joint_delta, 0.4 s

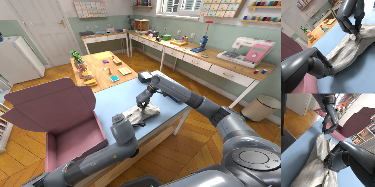R joints 36 51 -34 103 96 -79 -56, 523 -138 64, 0 4 -100, -15 99 4, 0, tips 16 38 124, 24 51 125, 6 48 125, -13 48 121. L joints 26 26 -66 128 -7 -109 83, 420 15 60, 6 2 -100, -97 -21 -6, 0, tips 16 -38 124, 24 -51 125, 6 -52 125, -13 -47 121. Torso joints 578. Base. Head -14 43. Camera 131 -20 579, 71 -18 -68, -25 -97 0

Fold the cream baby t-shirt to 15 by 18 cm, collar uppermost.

R521469482449486503480500t503523491i499487495m500493496r500500500 L491509516477518533494500t505471487i498518493m500508496r500499500 B500500500 E501500
